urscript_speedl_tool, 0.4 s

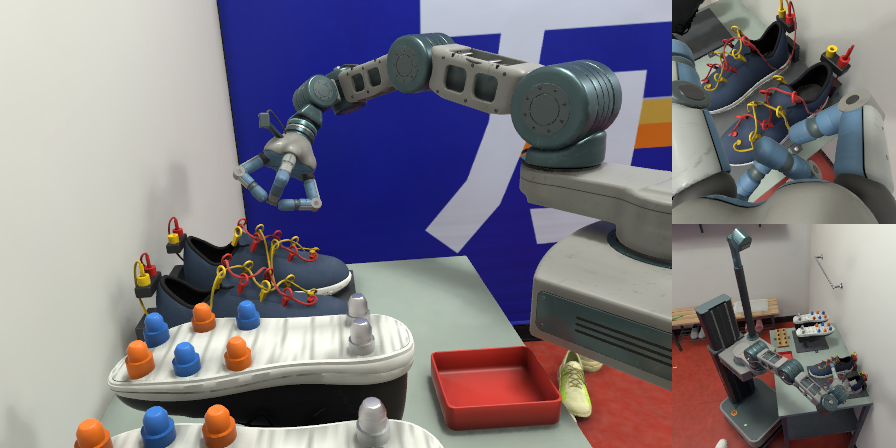R -143 295 884, -36 69 -63, -28 56 78, 85, tips 0 -126 136, 21 0 124, 0 -23 100, -20 0 124. Base. Camera 433, -2 34 94, 100 7 0

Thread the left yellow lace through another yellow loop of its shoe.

speedl(in_tool([-0.001, 0.006, 0.042, 0.00, 0.00, 0.00]), a=5)
rq_move(122)
set_thumb([0.000, 0.000, 0.000])
set_index([0.000, 0.000, 0.000])
set_middle([0.000, 0.000, 0.000])
set_ring([0.000, 0.000, 0.000])
set_base([0.000, 0.000, 0.000])
